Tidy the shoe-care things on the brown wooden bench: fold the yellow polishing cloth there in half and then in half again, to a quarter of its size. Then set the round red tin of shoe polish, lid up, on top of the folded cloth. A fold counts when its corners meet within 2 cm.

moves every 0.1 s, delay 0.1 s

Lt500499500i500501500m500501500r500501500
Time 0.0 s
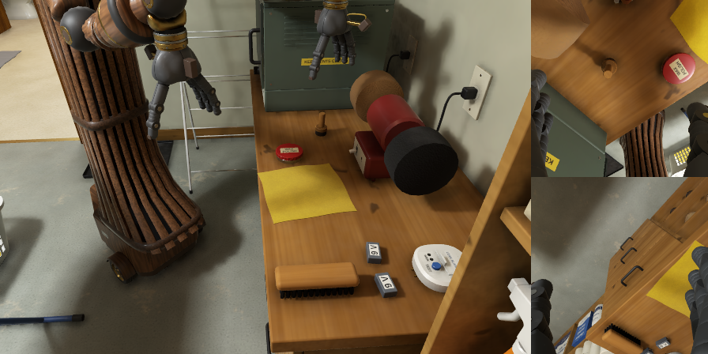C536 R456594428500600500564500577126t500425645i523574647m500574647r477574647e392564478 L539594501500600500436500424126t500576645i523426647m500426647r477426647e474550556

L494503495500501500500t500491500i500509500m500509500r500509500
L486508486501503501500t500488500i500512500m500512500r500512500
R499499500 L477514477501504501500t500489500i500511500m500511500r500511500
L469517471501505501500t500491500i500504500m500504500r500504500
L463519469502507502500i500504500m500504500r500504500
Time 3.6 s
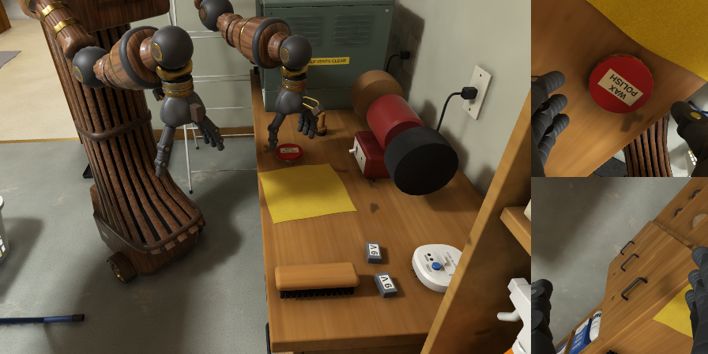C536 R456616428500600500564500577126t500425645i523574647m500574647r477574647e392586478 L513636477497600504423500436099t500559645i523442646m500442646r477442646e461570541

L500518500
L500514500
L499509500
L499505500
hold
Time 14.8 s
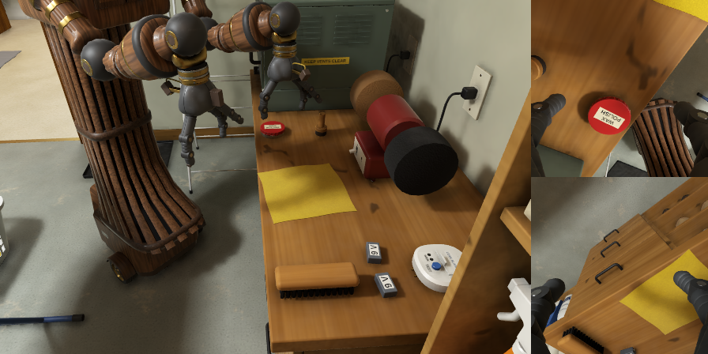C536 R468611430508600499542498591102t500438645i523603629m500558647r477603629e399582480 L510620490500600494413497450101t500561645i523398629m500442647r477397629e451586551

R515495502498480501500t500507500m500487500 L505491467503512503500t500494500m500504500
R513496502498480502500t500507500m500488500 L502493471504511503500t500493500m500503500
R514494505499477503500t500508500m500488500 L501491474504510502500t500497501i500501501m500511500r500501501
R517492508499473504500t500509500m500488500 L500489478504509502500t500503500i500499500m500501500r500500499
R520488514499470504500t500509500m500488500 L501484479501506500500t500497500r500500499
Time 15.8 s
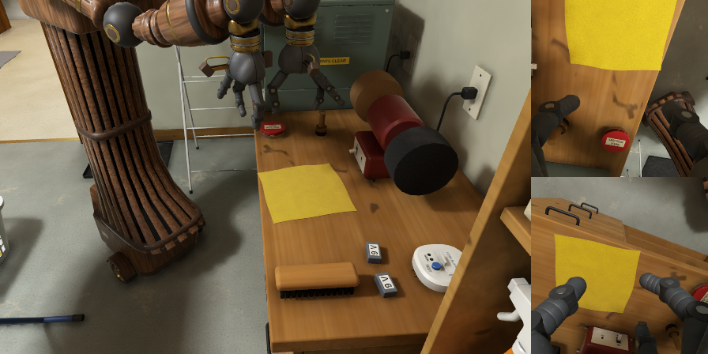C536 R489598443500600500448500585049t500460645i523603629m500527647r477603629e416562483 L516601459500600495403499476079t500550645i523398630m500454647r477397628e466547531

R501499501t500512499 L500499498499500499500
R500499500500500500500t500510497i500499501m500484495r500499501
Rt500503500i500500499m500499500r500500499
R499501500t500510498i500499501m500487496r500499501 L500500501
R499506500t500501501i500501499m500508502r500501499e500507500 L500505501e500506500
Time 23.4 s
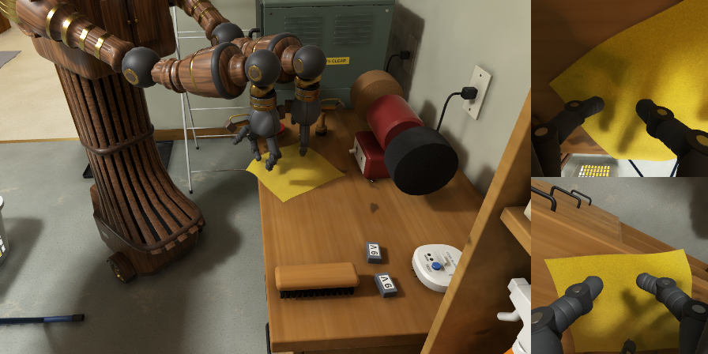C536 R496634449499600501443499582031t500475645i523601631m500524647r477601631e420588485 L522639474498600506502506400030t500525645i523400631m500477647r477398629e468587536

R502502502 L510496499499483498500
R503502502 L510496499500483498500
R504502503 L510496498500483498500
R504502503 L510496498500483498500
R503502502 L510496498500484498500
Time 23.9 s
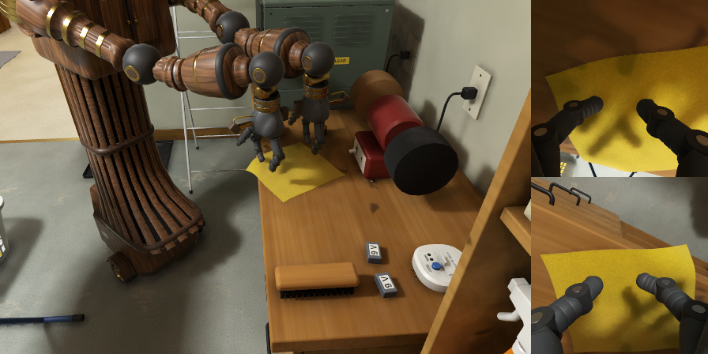C536 R498635450499600501443499582031t500475645i523601631m500524647r477601631e421587485 L528637473500600505534505406031t500526645i523400631m500477647r477397629e472579536

L506497499500490499500
hold
hold
hold
R500515501500501500500 L500515500499501498500
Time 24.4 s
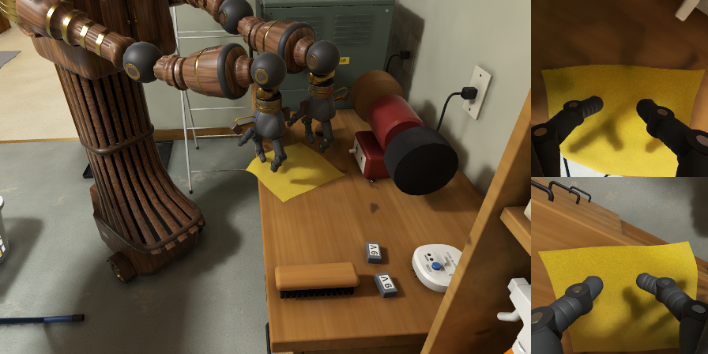C536 R499636451499600501443499582031t500475645i523601631m500524647r477601631e421586485 L531636473500600505548504413031t500526645i523400631m500477647r477397629e475571535

R501529501 L501529500498501496500
R500525500 L500526500
R500513499 L500513499
R499507500499500499500 L499507500
R499504501 L499504500
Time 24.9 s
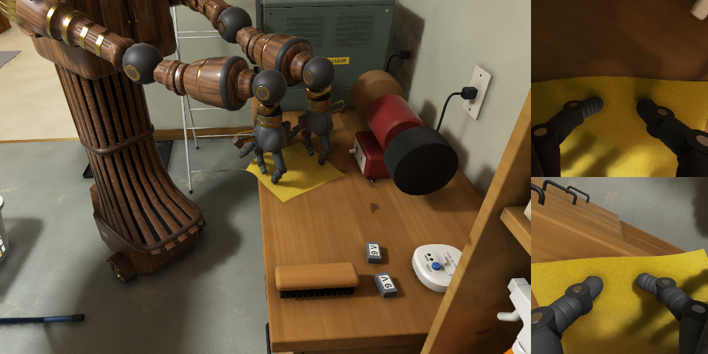C536 R499646451499600501444499583031t500475645i523601631m500524647r477601631e421586484 L531646473504600503548501412031t500525645i523400631m500477647r477397629e474576536

R500505500 L500504500500501500500
Lm500499500
Rm500502501 L500504500m500499500
Rt500499500m500502501
hold
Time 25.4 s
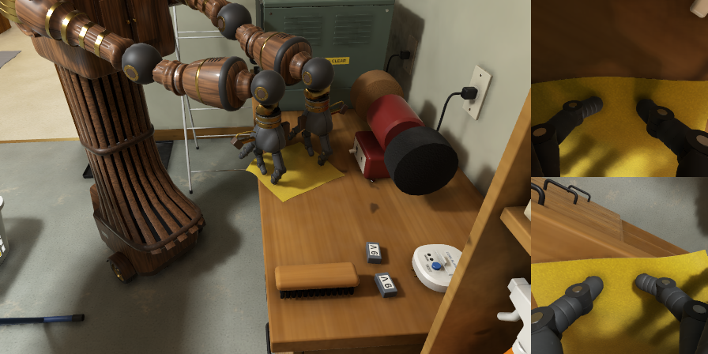C536 R499646451500600500444500583030t500475645i523601631m500523646r477601631e421587484 L531646473505600503547500412031t500525645i523400631m500476646r477397629e474575536

Rt500503500i500502498m500498501r500502498 Lt500496500i500498498m500503500
Rt500504500m500497501 Lt500495500m500504500
hold
Rt500504500m500496501 Lt500495500m500504500
Rt500504500 Lt500495500m500504500
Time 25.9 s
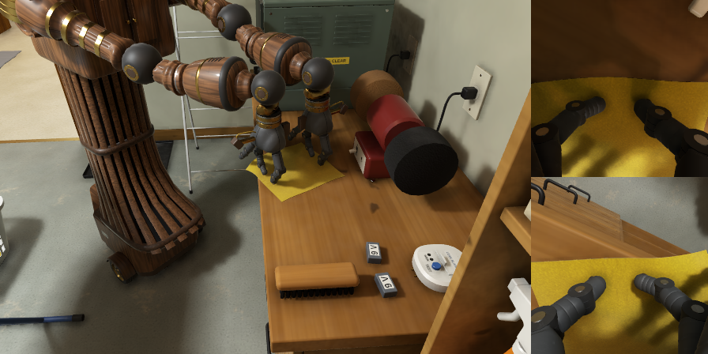C536 R499646451500600500444500583026t500478645i523600632m500521646r477600632e421587484 L531646472505600502547500412026t500523645i523400632m500479646r477397629e474576536

Rt500504500m500496500 Lt500495500m500504500
Rt500504500 Lt500495500m500504501
Rt500504500m500496500 Lt500494500m500504501
Rt500504500m500497501 Lm500505500
Rt500504500m500497501 Lt500494500m500505500
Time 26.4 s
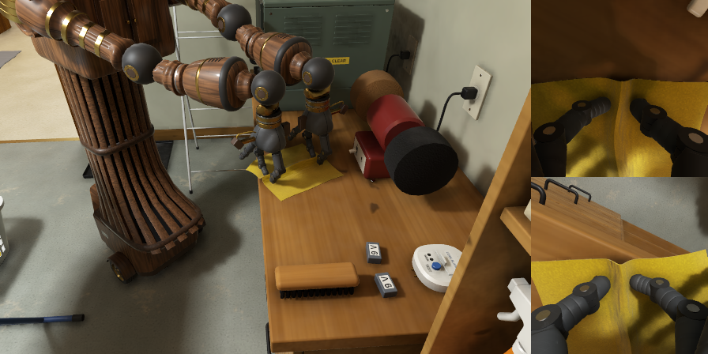C536 R499646451500600500444500583017t500482645i523600632m500517646r477600632e421587484 L531646472505600502547500412016t500518645i523400632m500485647r477397629e474576536

Rt500505500m500497501 Lt500494500m500505500
Rm500497501 Lt500494500m500505500
Rt500505500m500496501 Lt500494500m500505500
Rt500505500m500496501 Lt500494500m500505500
Rt500505500m500496500 Lt500493499m500505500
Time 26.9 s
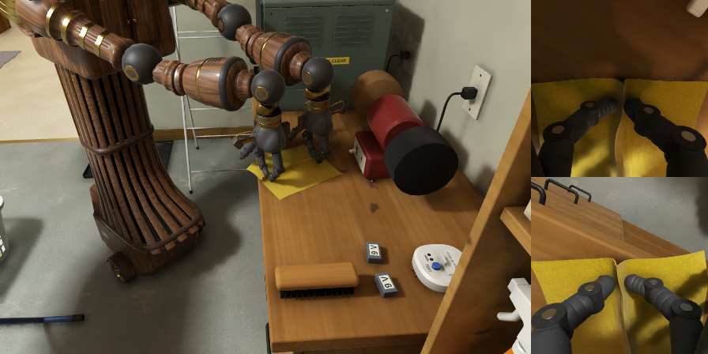C536 R499646451500600500444500583007t500487645i523600632m500511646r477600632e421587484 L531646472505600502547500412003t500513646i523400632m500492647r477397629e474576536

Rt500505500m500496500 Lt500493499m500506500
Rt500505500m500496501 Lt500493499m500506499
Rt500505500 Lt500496498m500504498
Rt500506499m500501500 Lt500492497i500499499m500510496r500503503
Rt500504498m500496498 Lt500490496i500502502m500512495r500506505
Rt500508497i500500499m500490496r500500499 Li500505504r500506505
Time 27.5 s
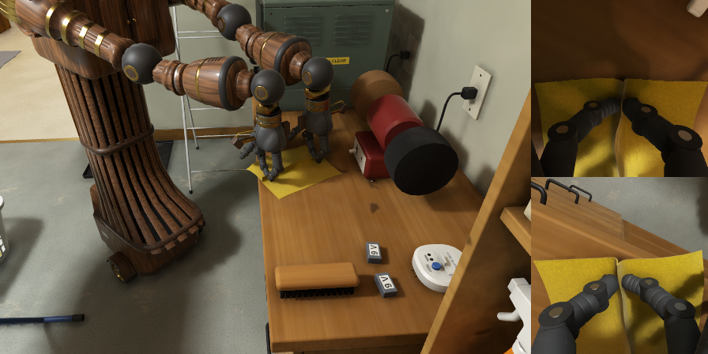C536 R500646451501600500444501583001t500491646i523600632m500510647r477600632e421587485 L531646472505600502547500412000t500511646i523401632m500493647r477399630e474575536

Rt500507497i500497503r500497503 Li500505504r500506505
Ri500495504r500495504 Li500505503r500506505
Ri500496503r500496503 Li500504503r500507505
Ri500496503r500496503 Li500504503r500506504
Ri500496503r500496503 Li500505503r500504503
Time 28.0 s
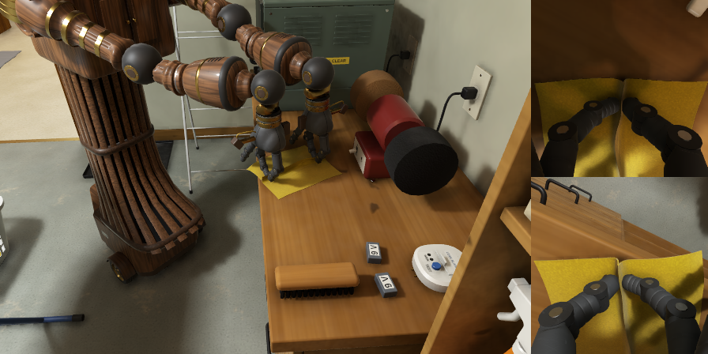C536 R499646451501600500444501583000t500491646i523594636m500509647r477594636e421587485 L531646472505600502547500412000t500511646i523408638m500493648r477408638e474575536

Ri500496503r500496503 Li500502501r500504503
Lr500503502
Ri500499500r500499500 Li500502501r500499499
R499504500 L500504502i500504502
R499497499 L502498502499500503500r500500499
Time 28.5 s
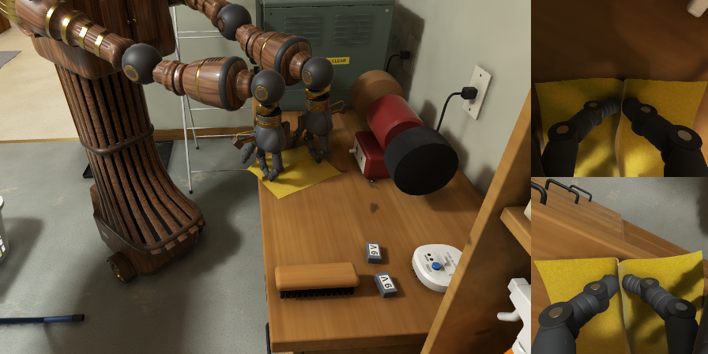C536 R499646451501600500444501583000t500491646i523590639m500509647r477590639e421587485 L531646472505600502547500412000t500511646i523412640m500494648r477412640e474575536

R499489497i500496502r500496502 L504489501498500505500i500504502r500502501
R502477493i500494503r500494503 L506477496497500502500i500504502r500504502
R505470489i500494504r500494504 L506469491496500498500r500505503
R506471486499501499500i500495503r500495503 L507472488495500496500
R508474484499501498500 L509475486495500495500r500504502
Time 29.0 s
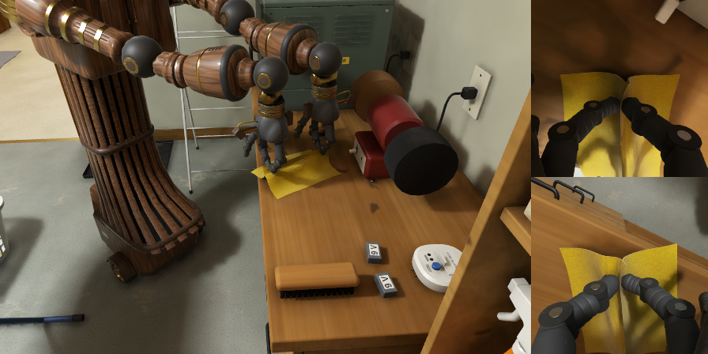C536 R501636447500600500444500583000t500491646i523585642m500509647r477585642e422581482 L534636470503600497547496412000t500511646i523417643m500493648r477415642e476572536

R511477481498500496500i500498500 L512477483493500494500r500502501
R513476477496500493500i500499500 L515477479491500493500
R514476475495500491500 L515476477489500492500
R514475474495500490500 L515474476488500491500
R510481481496500492500 L511483483492500493500
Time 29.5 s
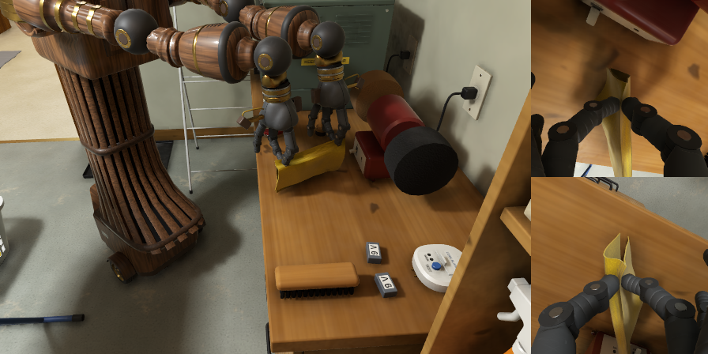C536 R509623436512599494445512583000t500491646i523582643m500509647r477582643e424564476 L541623458516597481545476414000t500511646i523418643m500493648r477418643e476564535

R504491491 L506491492
R501499498499500499500 L502498498499499499500
hold
hold
hold
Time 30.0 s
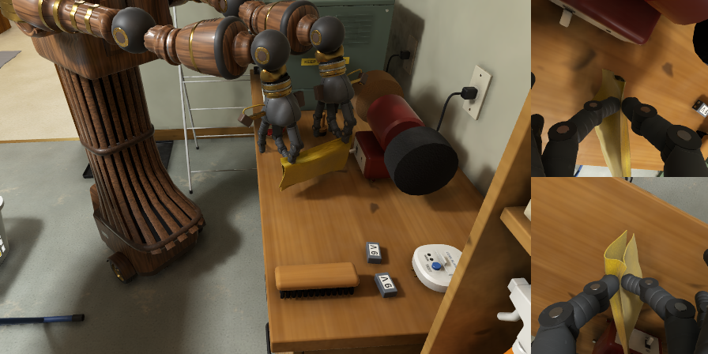C536 R511620433518598492446517582000t500491646i523582643m500509647r477582643e423563474 L543620455520595476544469416000t500511646i523418643m500493648r477418643e476561534

hold
hold
hold
R499499500
hold
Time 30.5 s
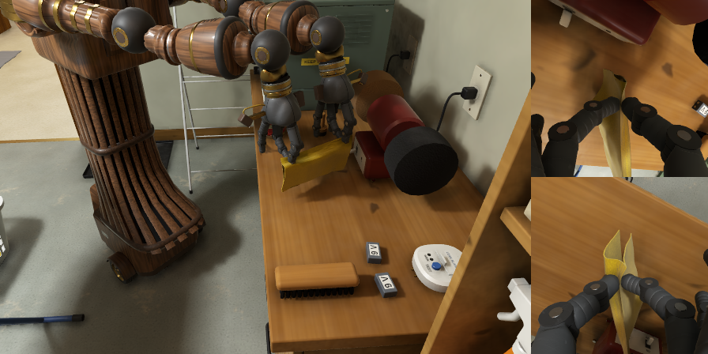C536 R511620433518598491446517582000t500491646i523582643m500509647r477582643e423563474 L543620455520595476544469416000t500511646i523418643m500493648r477418643e476562534

hold
hold
hold
hold
hold
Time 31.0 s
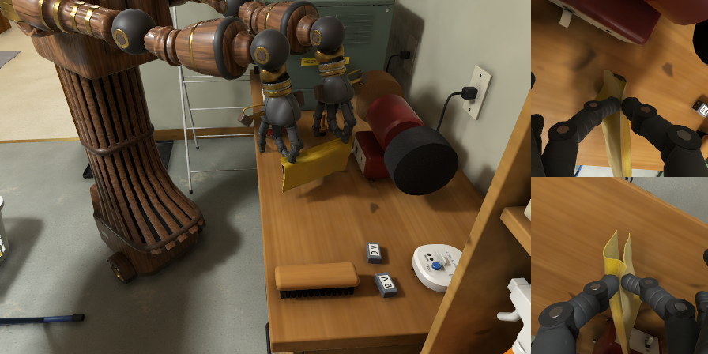C536 R511619433518598491446517582000t500491646i523582643m500509647r477582643e423564474 L543620455520595476544469416000t500511646i523418643m500493648r477418643e476562534

hold
hold
hold
hold
hold
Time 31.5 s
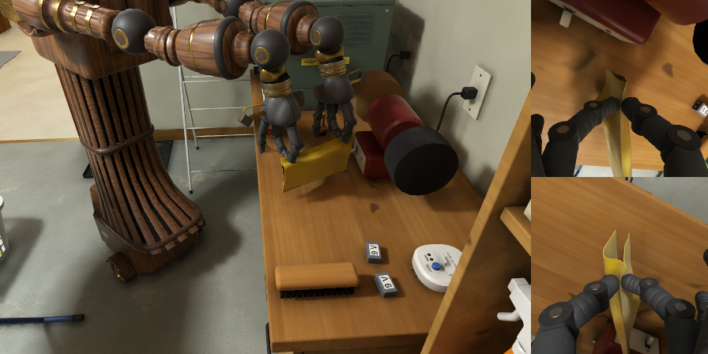C536 R511619433518598491446517582000t500491646i523582643m500509647r477582643e423564474 L543620455520595476544469416000t500511646i523418643m500493648r477418643e476562534

hold
hold
hold
hold
hold
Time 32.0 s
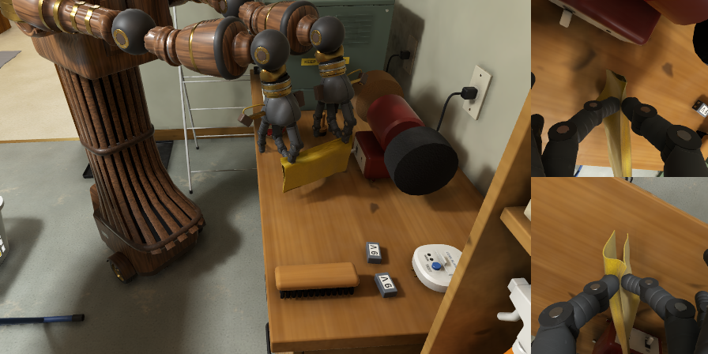C536 R511620433518598491446517582000t500491646i523582643m500509647r477582643e423564474 L543620455520595476544469416000t500511646i523418643m500493648r477418643e476562534

hold
hold
hold
R498507503501500501500 L499508504501500501500
R495516507502500503500 L496516508503500502500
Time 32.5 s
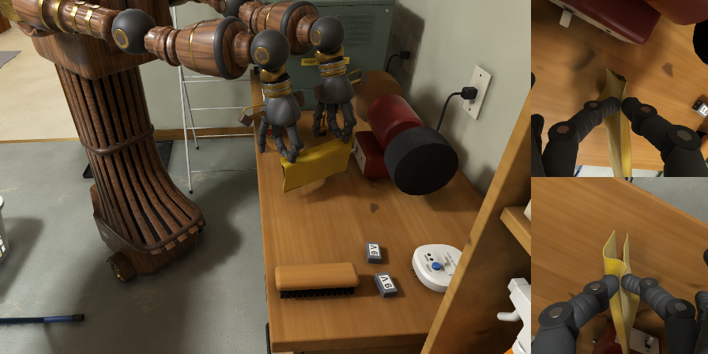C536 R511620433518598492446517582000t500491646i523582643m500509647r477582643e423564474 L543620455520595476544470416000t500511646i523418643m500493648r477418643e476562534

R492519512502500505500 L493519513505500504500
R490518516503500507500 L490519517507500506500
R488519519504500508500 L489518520509500507500
R487517520504500508500 L488517521509500507500e501505502
R487518520503500507500 L487517520509500506500
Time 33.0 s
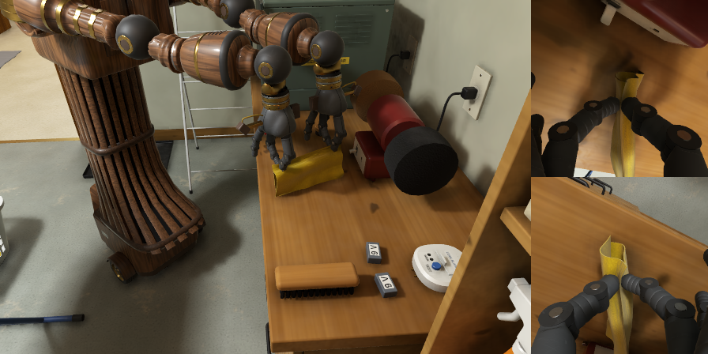C536 R506630441506600497444506583000t500491646i523582643m500509647r477582643e423568477 L538630463510599488546484413000t500511646i523418643m500493648r477418643e476566535

R487518519502500505500 L488519520509500506500
R487519519502500503500 L488518520508500507500
R488519518502500501500 L489519519507500506500
R490514514502500501500 L492515513504500501500
R493509509503500502500 L493510510501500497500
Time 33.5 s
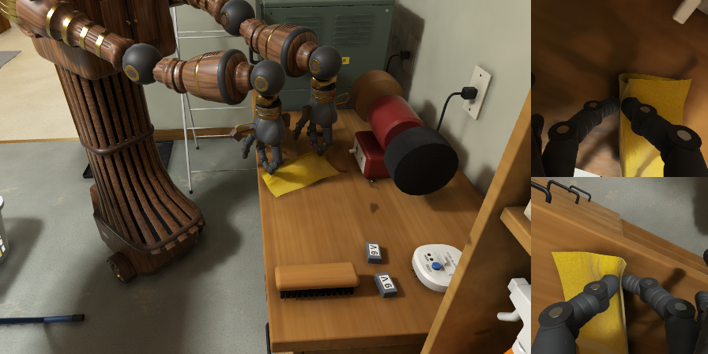C536 R499641451500600501444499583000t500491646i523582643m500509647r477582643e421586484 L532640473499600501547501412000t500511646i523418643m500493648r477418643e476572536

R495508506503500503500 L493509510500500496500
R495508506503500503500 L494508509500500496500
R496506506503500502500 L495507508500500496500
hold
R499500500
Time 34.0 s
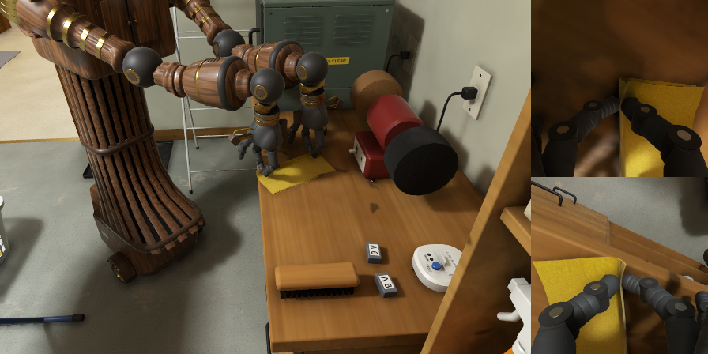C536 R496645455496600507444492583000t500491646i523582643m500509647r477582643e420589485 L528645477506600501547498412000t500511646i523418643m500493648r477418643e468594540

hold
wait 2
Rt500506497i500501500m500491496r500501499 Lt500492496i500499499m500510495r500499499
Rt500496499i500508496m500501499r500508495 Lt500502498i500492496m500499498r500492495
Rt500483500i500514492m500515500r500514492 Lt500515499i500484490m500484499r500485491
Rt500478500i500516489m500521500r500513491 Lt500520499i500484490m500477499r500484489
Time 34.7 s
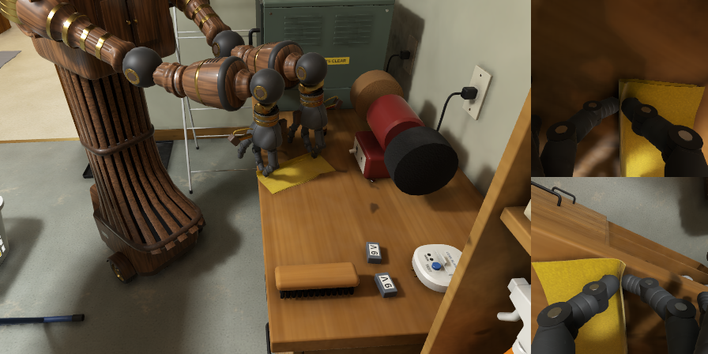C536 R496645455496600507444492583002t500490645i523586641m500509646r477586641e420589485 L529645477507600501547498412001t500512645i523413641m500493647r477414641e468594540

Rt500481500r500513490 Lt500518500i500488491r500487490
Rt500486499r500509493 L499499500i500493494m500488500r500495495
Rt500491499i500504497 Lr500497498
Rt500493499
Rt500498500 Li500498498r500496496
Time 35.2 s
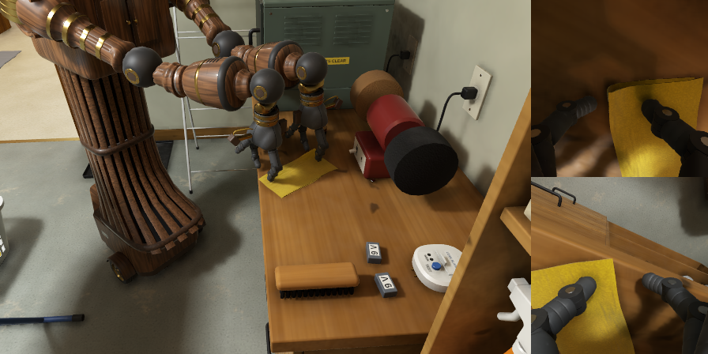C536 R496645455496600507444492583044t500467645i523599633m500529647r477603629e420589485 L529645477507600501547498412042t500531645i523399631m500471647r477402633e468594540

Rt500501500i500503497 Lr500496497
L500499500
R499498500t500502501 L500498500i500497497
R499495501501500500500t500502500 L499495501
R499488503502500500500 L498488502
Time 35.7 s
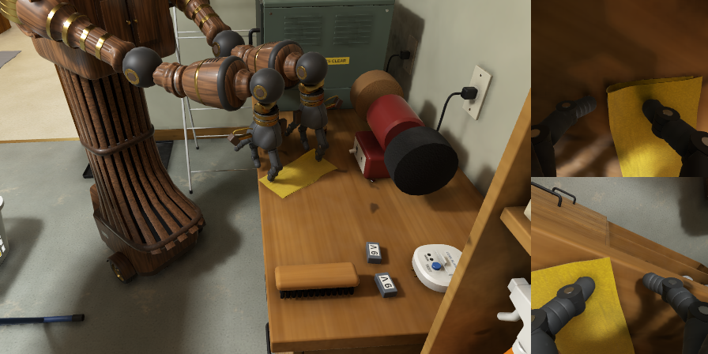C536 R496644455496600507444492583045t500467645i523602629m500530647r477603629e420589485 L529644477506600501547498412043t500531645i523399631m500470647r477398629e468594540

R499479502t500501500 L499480502
R500472498499500500500 L501472499
R502473496498500499500 L502473496
R502485498 L501485496
L500496499500500500500
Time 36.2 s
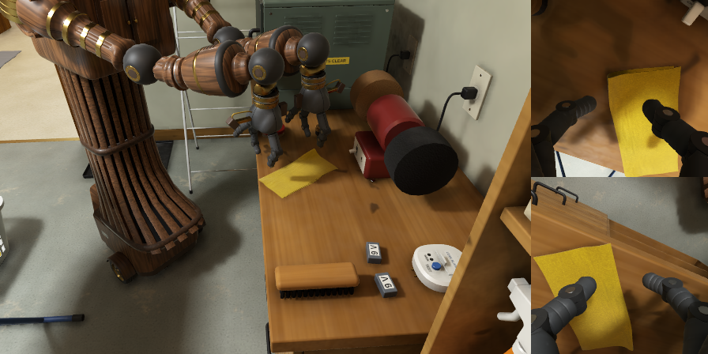C536 R496633454497600507444493583044t500468645i523602629m500530647r477603629e421587485 L529633477507600501547498412043t500531645i523399631m500470647r477398629e469591539

hold
hold
R498495489499502498500 L493499490500509500500
R497491476497504495500 L484497479500519500500
R494488464496505493500 L478494473502528499500
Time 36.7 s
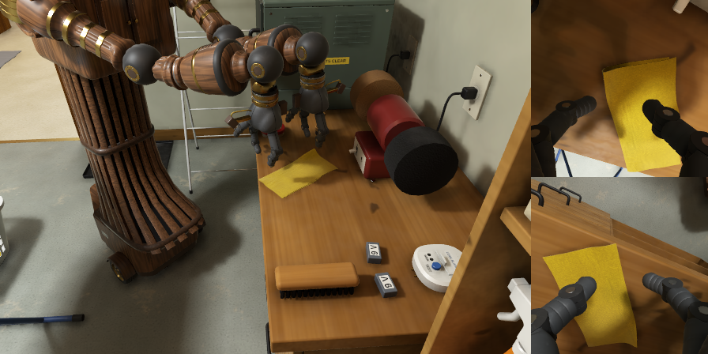C536 R496631451499600506446495584044t500469645i523602629m500530647r477603629e420587484 L527632473507600500538498407043t500531645i523399631m500470647r477398629e468590538

R492486458496506492500 L477492473505534498500
R491483457495506492500 L479490478508536498500
R491481458494506492500 L482490484509536498500
R489480458494506492500 L487490489508535499500
R487479458494506492500 L492491493507535501500
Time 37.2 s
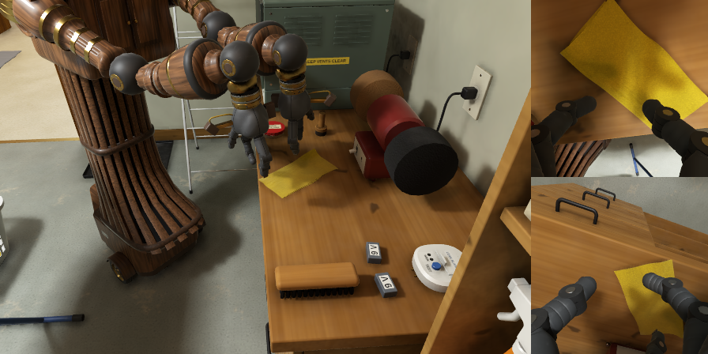C536 R493622427514599496456510589044t500469645i523602629m500530647r477603629e415589475 L516628461511599508474510404043t500531645i523399631m500470647r477398629e463578529

R485477459493506492500 L498493495503533503500
R485477461493506492500 L503497495498530505500
R486480468494505493500 L507499497493524506500
R489484475495503495500 L508500498491517506500
R494491487497502498500 L505500499494509504500
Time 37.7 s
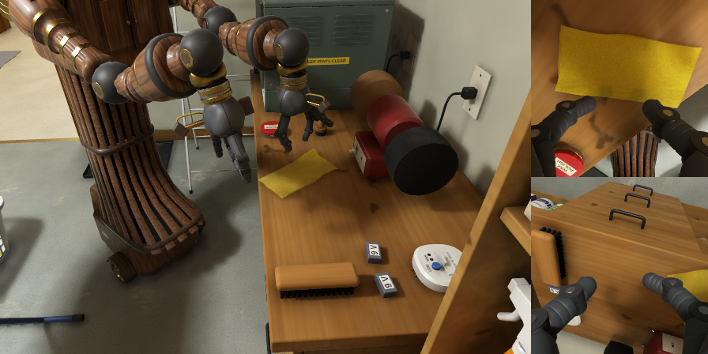C536 R486611406528595483468526591044t500469645i523602629m500530647r477603629e408591465 L517626458507600499427505432043t500531645i523399631m500470647r477398629e464575529

R498496497499501499500
L500500500
hold
L500502500
L500517500
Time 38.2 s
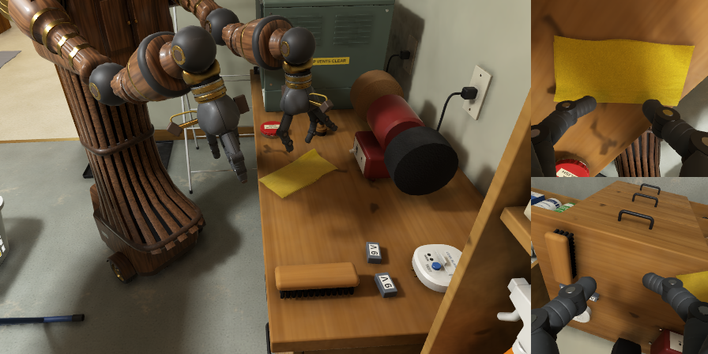C536 R485609404529594481470528591044t500469645i523602629m500530647r477603629e407591463 L518626458505600496424501436043t500531645i523399631m500470647r477398629e466577530

L500533500
R500500500 L499540500
L500537500
L500526501
L500514500
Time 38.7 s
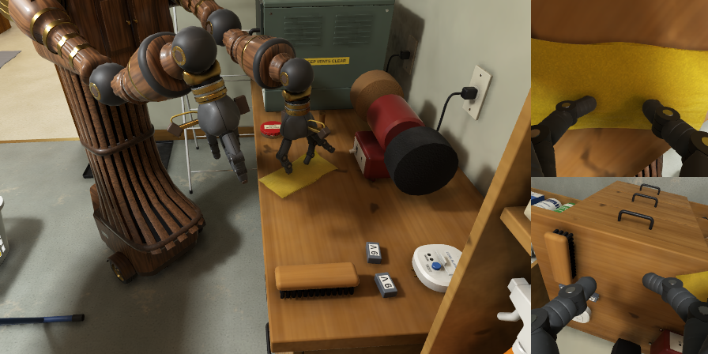C536 R485609404529594481470528591044t500469645i523602629m500530647r477603629e407591463 L518644458505600496424501436043t500531645i523399631m500470647r477398629e466577531

L500507500
L500505500
hold
L500505501t500501500
hold
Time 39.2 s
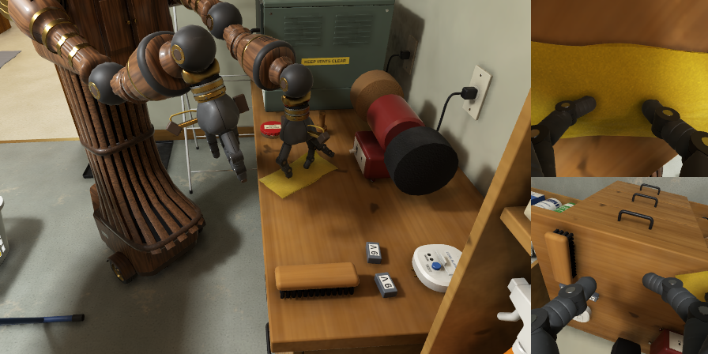C536 R485609404529594481470528591044t500469645i523602629m500530647r477603629e407591463 L518646458505600495424501435043t500531645i523399631m500470646r477398629e467573530

hold
Lt500496500i500498498m500504500
hold
Lm500504500
Lt500496500m500504500
Lt500496500m500504500
Lt500496500m500504500
Lt500496500m500504500
Lt500496500m500504500
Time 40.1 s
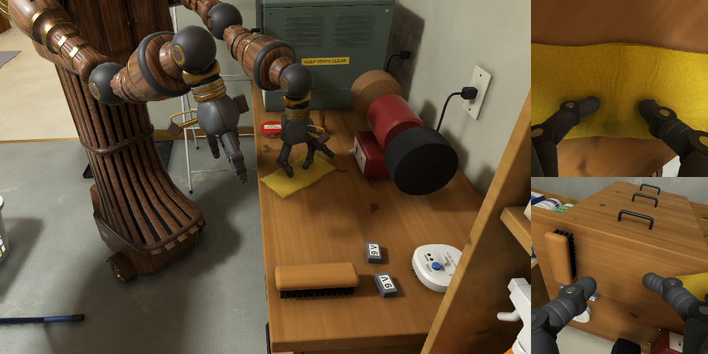C536 R485609404529594481470528591044t500469645i523602629m500530647r477603629e407591463 L518646458505600495424501435035t500527645i523400632m500474646r477398629e467574530

Lt500496500m500504500
Lt500501500
Lm500504501
hold
Lm500504501
Lm500504500
Lm500505500
hold
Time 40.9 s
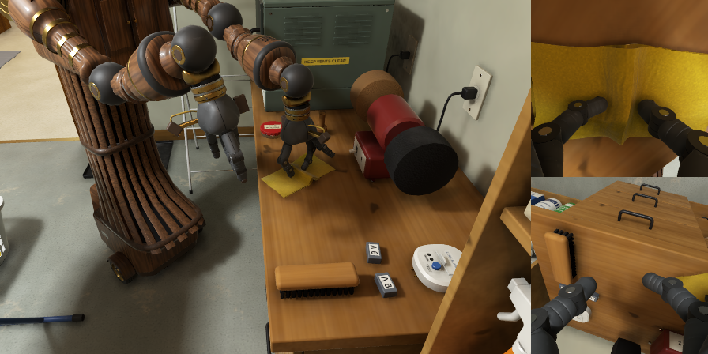C536 R485609404529594481470528591044t500469645i523602629m500530647r477603629e407591463 L518646458505600495424501435027t500527644i523400632m500482646r477398629e467573530

Lm500504500
Lm500504501
hold
Lm500504501
Lm500504500
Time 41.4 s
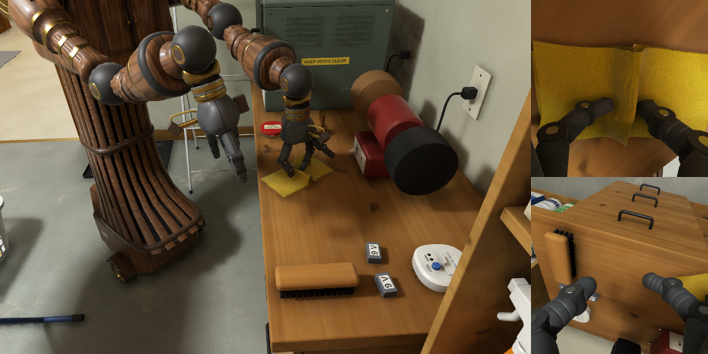C536 R485609404529594481470528591044t500469645i523602629m500530647r477603629e407591463 L518646458505600495424501435021t500526644i523400632m500488646r477398629e467574530

Lm500504500
Lm500504500
Lm500504501
hold
Lm500504501
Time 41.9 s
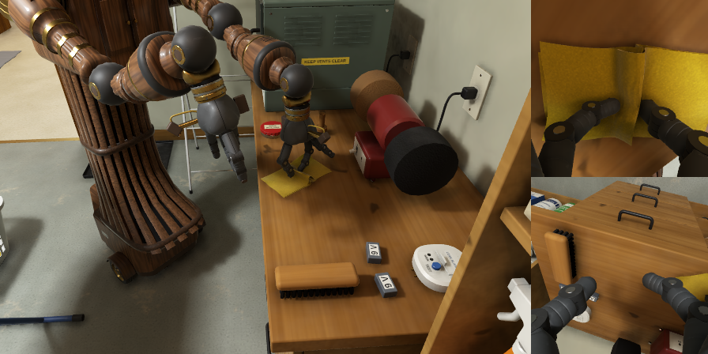C536 R485609404529594481470528591044t500469645i523602629m500530647r477603629e407591463 L518646458505600495424501435015t500526644i523400632m500494646r477398629e467574530

Lm500504501
Lm500504501
Lt500499500m500502499
Lt500494499i500500499m500506497r500503503
Lt500493499i500504503m500508496r500506505
Li500506505
